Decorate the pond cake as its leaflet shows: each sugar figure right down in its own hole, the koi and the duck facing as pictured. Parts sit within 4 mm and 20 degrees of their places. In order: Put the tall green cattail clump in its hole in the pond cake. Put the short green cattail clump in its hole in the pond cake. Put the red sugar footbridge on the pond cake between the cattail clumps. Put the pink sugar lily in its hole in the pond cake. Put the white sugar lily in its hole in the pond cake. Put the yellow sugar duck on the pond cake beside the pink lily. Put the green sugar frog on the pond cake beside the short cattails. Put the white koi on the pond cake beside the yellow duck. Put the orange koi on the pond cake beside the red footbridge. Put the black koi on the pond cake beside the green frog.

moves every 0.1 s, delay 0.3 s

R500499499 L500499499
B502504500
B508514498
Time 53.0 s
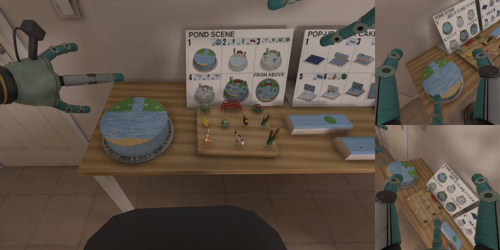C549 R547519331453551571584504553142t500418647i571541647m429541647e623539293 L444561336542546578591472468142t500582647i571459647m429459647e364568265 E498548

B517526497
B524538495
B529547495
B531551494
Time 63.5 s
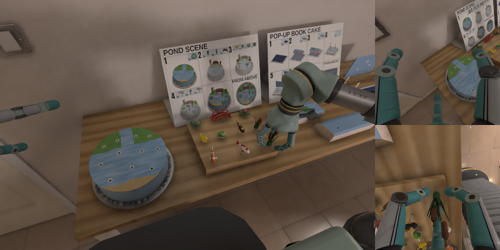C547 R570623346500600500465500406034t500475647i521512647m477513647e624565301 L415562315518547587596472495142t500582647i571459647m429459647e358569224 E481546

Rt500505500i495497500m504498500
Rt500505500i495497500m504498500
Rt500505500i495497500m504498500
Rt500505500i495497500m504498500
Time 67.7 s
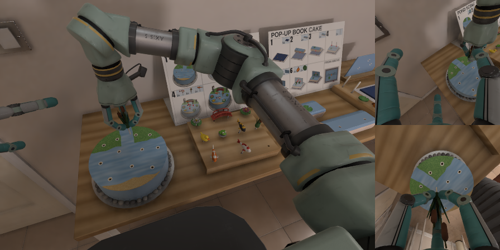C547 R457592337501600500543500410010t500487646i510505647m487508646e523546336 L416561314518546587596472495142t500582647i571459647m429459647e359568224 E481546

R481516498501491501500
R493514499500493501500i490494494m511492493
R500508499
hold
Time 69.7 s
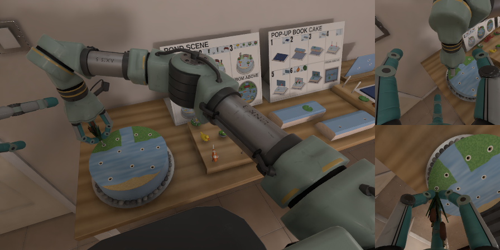C547 R434605336502600500564498423011t500486647i510505647m486507646e503551327 L416561315518546587596472495142t500582647i571459647m429459647e359568225 E481546

R501509499
R502507499
hold
hold
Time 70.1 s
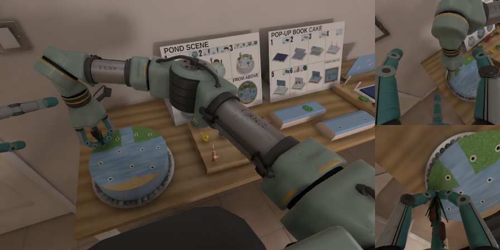C547 R434610336503600500564498423011t500486647i510505647m486507646e503554327 L416561315518546587596472495142t500582647i571459647m429459647e359568225 E481546

Rt500508496i493495496m508494495
Rt500509496i492495495m510494495
Rt500510495i491494494m511493494
Rt500505498i495497497m506496497
Rt500501500i499500500m500499500
Rt500498500i501501500m499500500
Rt500497500i502501500m497501500
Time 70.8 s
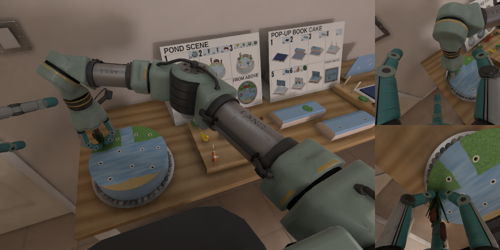C547 R434611336502600500564498423010t500486647i510505647m487507646e503556327 L416561315518546587596472495142t500582647i571459647m429459647e359568225 E481546

Rt500496500i503502500m497502500
Rt500493500i509505500m494504500
Rt500487500i515509500m488507500
Ri512507500m491506500
Ri508505500
hold
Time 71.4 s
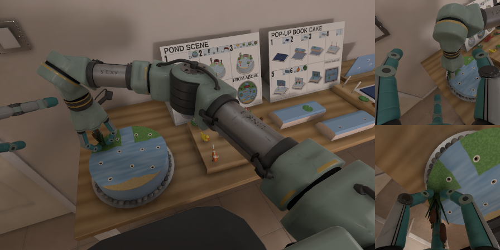C547 R434612336502600500564498423020t500481647i514507647m483509646e503556327 L416561315518546587596472495142t500582647i571459647m429459647e359568225 E481546

hold
hold
R501495499
R501489499
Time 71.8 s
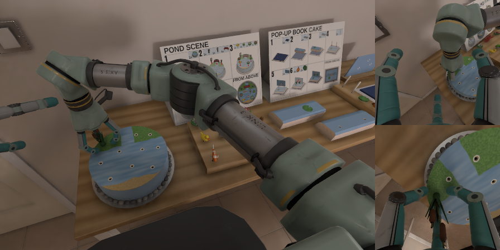C547 R434612336502600500564498423044t500470647i526515647m474515646e503556327 L416561315518546587596472495142t500582647i571459647m429459647e359568225 E481546

R502480499
R502470499
R502459499
R501448499
R510446500
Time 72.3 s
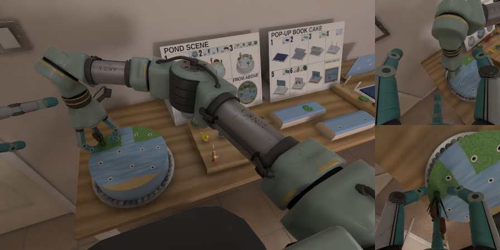C547 R434609336502600500564498423044t500470647i526515647m474515646e503554327 L416561315518546587596472495142t500582647i571459647m429459647e359568225 E481546

R528456505
R547471510e541488520
R559484513e553497524
R563490513
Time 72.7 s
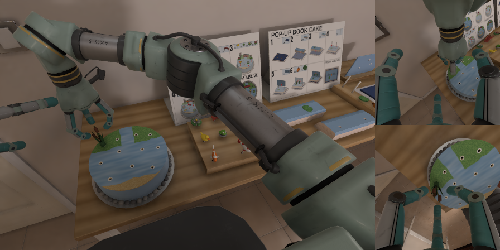C547 R434595336502600500564498423044t500470647i526515647m474515646e503542326 L416561315518546587596472495142t500582647i571459647m429459647e359568225 E481546

R563495512
R562496512500500500500
R562498512
R562498512
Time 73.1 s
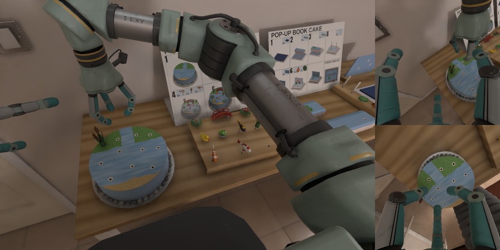C547 R453585340502600500564499423044t500470647i526515647m474515646e521538334 L416561315518546587596472495142t500582647i571459647m429459647e359568225 E481546

R562500513e556506504
R562501513e555506501
R563502513
R563502513500500500500
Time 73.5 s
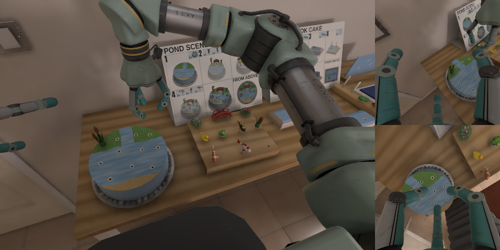C547 R475584345502600500563499423044t500470647i526515647m474515646e543538339 L416561314518546587596472495142t500582647i571459647m429459647e359568224 E481546

R562503513
R562504513
R562505513
R562506512
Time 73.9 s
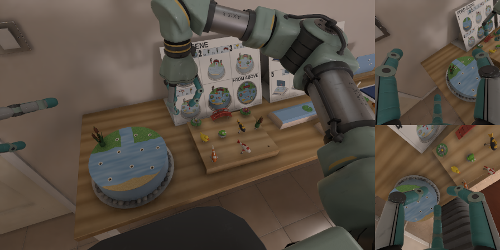C547 R497585351501600500564499423044t500470647i526515647m474515646e564540338 L415561314518546587596472495142t500582647i571459647m429459647e359568224 E481546

R561507512500500501500
R561508512
R561510513
R560512513
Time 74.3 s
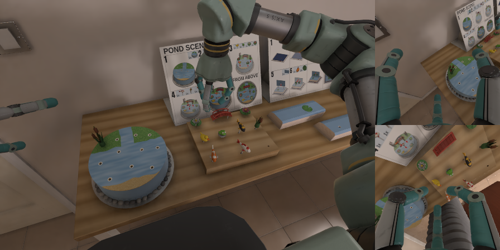C547 R519587356501600500564500423044t500470647i526515647m474515646e584541333 L415561314518546587596472495142t500582647i571459647m429459647e359568224 E481546

R559514512
R557517511
R551520510
R541523508500500500500
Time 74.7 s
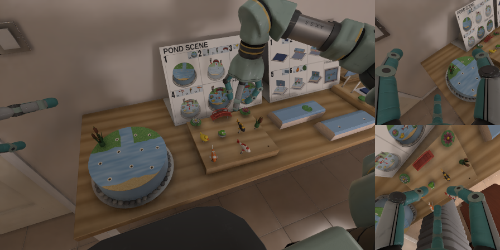C547 R541591361500600500564500423044t500470647i526515647m474515646e600543325 L415561315518546587596472495142t500582647i571459647m429459647e358568224 E481546

R527524505
R514520502
R505511500
hold
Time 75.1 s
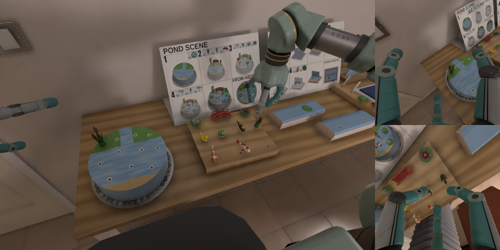C547 R559598366500600500564500423044t500470647i526515647m474515646e610547317 L415561315518546587596472495142t500582647i571459647m429459647e358568224 E481546

hold
hold
hold
R500505499
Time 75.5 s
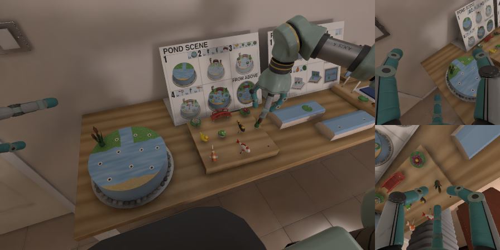C547 R563604366500600500564500423044t500470647i526515647m474515646e612550316 L415561315518547587596472495142t500582647i571459647m429459647e358568224 E481546

R499513500
R499524499
R499530500
R500532499
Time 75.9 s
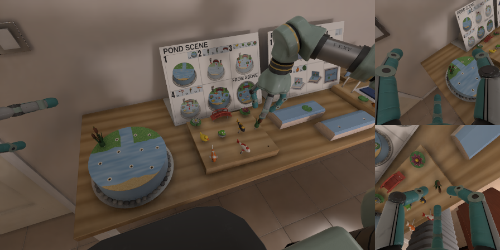C547 R563605367500600500563500423044t500470647i526515647m474515646e612550316 L415561315518546587596472495142t500582647i571459647m429459647e358568224 E481546

R500529499
R500522498
R500514498
R500506499
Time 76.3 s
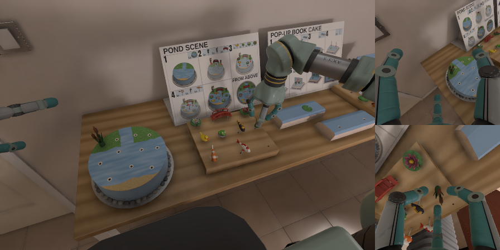C547 R563616367500600500563500423044t500470647i526515647m474515646e612554316 L415561315518547587596472495142t500582647i571459647m429459647e358568224 E481546

hold
R500499499
hold
hold
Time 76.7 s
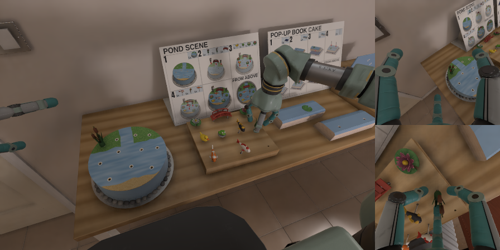C547 R563622367500600500563500423044t500470647i526515647m474515646e612557316 L415561315518547587596472495142t500582647i571459647m429459647e358568224 E481546

Rt500506500i495498500m504498500
hold
Rt500506500i496497500m504498500
Rt500506500i496497500m504498500
Rt500506500i496497500m504498500
Rt500506500i495498500m504498500
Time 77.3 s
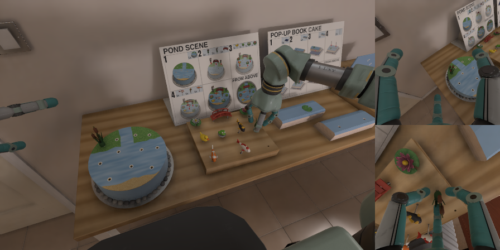C547 R563622367500600500563500423036t500475647i522513647m477514646e612557316 L415561315518547587596472495142t500582647i571459647m429459647e358568224 E481546

Rt500506500i495497500m504497500
Rt500506500i495497500m504497500
Rt500506500i495497500m504497500
Rt500506500i495497500m504498500
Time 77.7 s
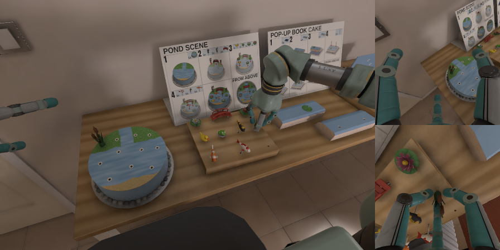C547 R563622367500600500563500423024t500482647i518510647m481511646e612557316 L415561315518547587596472495142t500582647i571459647m429459647e358568224 E481546

Rt500501499i497499499m504498500
Ri500500499m504498500
Rm504498500
Rt500502499i499499499m500500499
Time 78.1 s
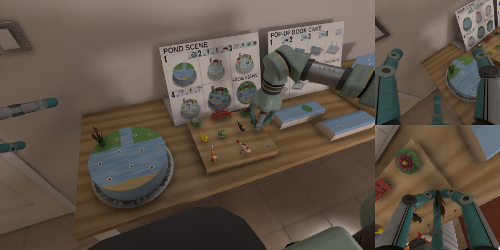C547 R563621367500600500563500423014t500487648i514508648m485508647e612557316 L415561315518547587596472495142t500582647i571459647m429459647e358568224 E481546

Rt500505498i494496497m504498498
Rt500508497i490494496m507496496
hold
hold
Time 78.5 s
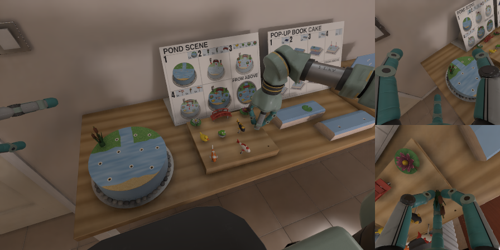C547 R563622367500600500563500423014t500486647i514508647m487507647e612557316 L415561315518547587596472495142t500582647i571459647m429459647e358568224 E481546

R500494499
R500488499i491495495m507496496
R500477499
R498469498m508496496
R491460497500497500500t500507496i491494495
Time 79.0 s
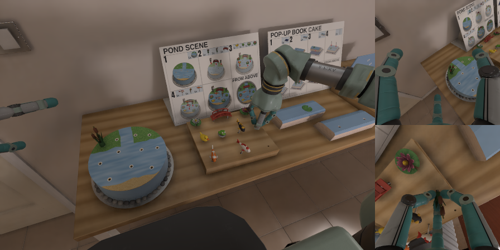C547 R563621367500600500563500423011t500488647i513508647m488507646e612557316 L415561315518547587596472495142t500582647i571459647m429459647e358568224 E481546

R481457495500493500500t500508496
R466460493500489500500
R454467490500486500500i490494495m508495496
R446475489499484500500m509495495
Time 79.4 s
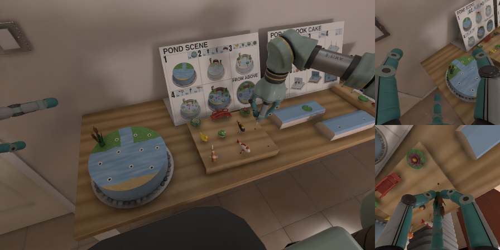C547 R561610366500600500565500424011t500488646i512508647m488507646e612553316 L415561315518547587596472495142t500582647i571459647m429459647e358568224 E481546

R444480488500484500500
R443485488500484500500
R443487488500484500500t500508496i489493494
R442489487500483500500
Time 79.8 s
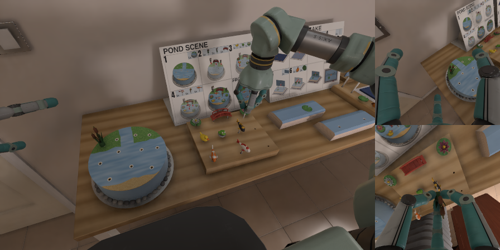C547 R545598363500600500577500437011t500488646i512508647m488507646e605547322 L415561315518547587596472495142t500582647i571459647m429459647e358568224 E481546

R441490487500483500500
R441492487500484500500
R442493488500484501500
R442494488500484501500
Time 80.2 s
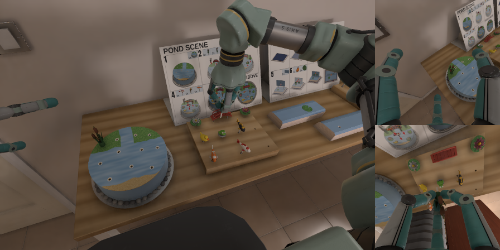C547 R524594359500600500589500454011t500488646i512508647m488507646e590544331 L415561315518547587596472495142t500582647i571459647m429459647e359568224 E481546

R442496488500484501500
R442498487500484500500e445499510
R442500487500484500500e445501507
R442502488500483500500e444502504
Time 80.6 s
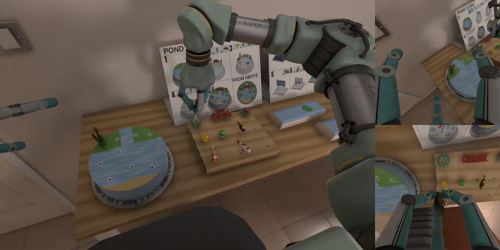C547 R505592355500600500596500471011t500488646i512508647m488507646e573541337 L415561315518547587596472495142t500582647i571459647m429459647e359568224 E481546

R444504488500483501500e446502501
R451509489500484501500e452505499
R461514491500485501500e461508498
R476517495501487501500e475511499
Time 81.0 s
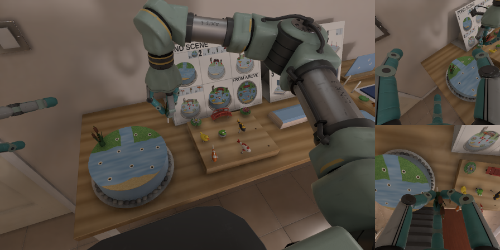C547 R484592350501600500600499491011t500488646i512508647m488507646e553540339 L415561314518547587596472495142t500582647i571459647m429459647e359568224 E481546

R490517497501489501500e489511500
R499511499e495510501
R502504499500497500500
hold
